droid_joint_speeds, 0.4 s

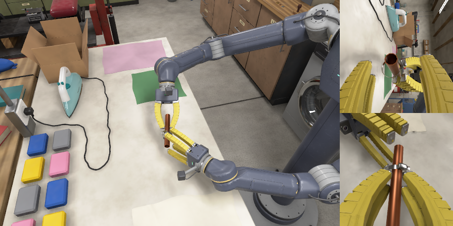R joints 46 49 -37 87 -107 75 -64, 696 -304 989, 39 67 -63, 87 -50 0, 18. L joints 43 -7 -34 62 -106 47 14, 719 -243 988, 31 -95 -8, 7 -7 100, 79. Camera 964 216 1698, -33 -60 -73, -87 50 -3

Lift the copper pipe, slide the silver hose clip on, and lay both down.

[-0.18, -0.10, 0.06, -0.15, -0.01, -0.10, -0.18, 0.91, -0.14, 0.35, -0.01, 0.57, -0.10, 0.10, 0.34, 0.29]
